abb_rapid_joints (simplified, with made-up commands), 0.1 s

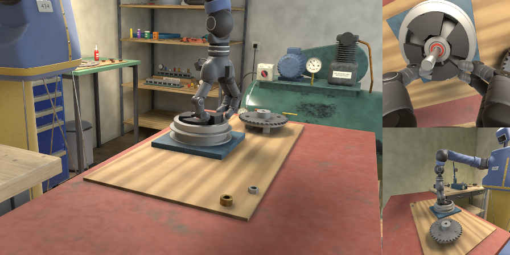R joints 106 33 -119 92 -70 12 89, 838 -233 92, 0 0 -100, 52 85 0, 52, tips 0 -40 161, 15 32 160, -15 38 165. Torso joints 716. Camera 1045 -1259 374, -25 92 -29, 96 27 3
MoveAbsJ [106.1,33.5,-118.9,92.1,-69.8,12.1,89.0], v10, fine, tool0;
g_MoveTo 52.2;
Set_thumb [0.0,-39.6,161.4];
Set_index [15.2,32.5,159.5];
Set_middle [-15.2,37.7,165.1];
Set_torso [716.3];

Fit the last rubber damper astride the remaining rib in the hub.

MoveAbsJ [106.3,33.8,-118.7,92.5,-69.9,12.2,89.1], v20, fine, tool0;
g_MoveTo 54.4;
Set_thumb [0.0,-42.5,162.6];
Set_index [15.2,32.3,159.4];
Set_middle [-15.2,37.2,165.1];
